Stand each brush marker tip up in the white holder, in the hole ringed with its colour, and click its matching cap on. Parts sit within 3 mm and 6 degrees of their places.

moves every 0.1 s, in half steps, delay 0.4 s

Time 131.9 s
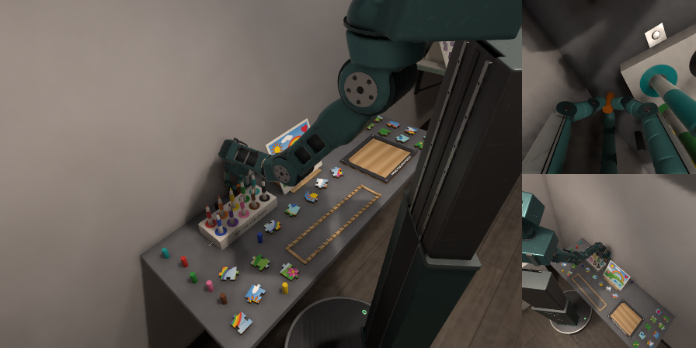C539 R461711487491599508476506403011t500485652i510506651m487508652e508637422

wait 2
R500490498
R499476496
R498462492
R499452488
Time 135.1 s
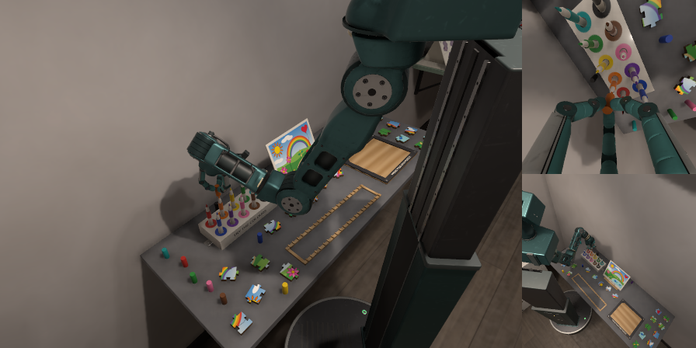C539 R450677448490599512476509403010t500486652i509505650m487507651e510644403

R500522500
R500520500i476486482m527483480
R500518500m527483480
R502514500m527483480
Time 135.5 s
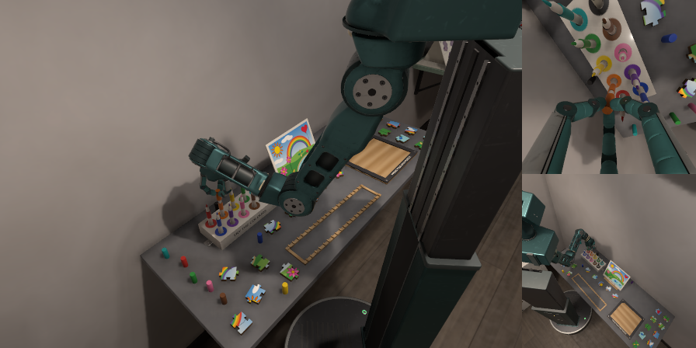C539 R450682448489599512476509403009t500486652i509505650m487507651e511644402

R502510500m527483479
R500502500m527483479
R500496500m527483479
R500492500m527483480
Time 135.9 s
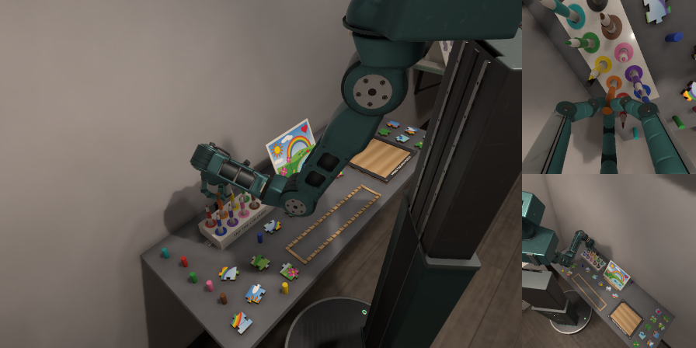C539 R450685448489599512476509403009t500486652i509505650m487507651e512645402

R500490500t500521488i479488485m524484482
Rt500516491i485491490m519487487
Rm519487487
Rm519487487
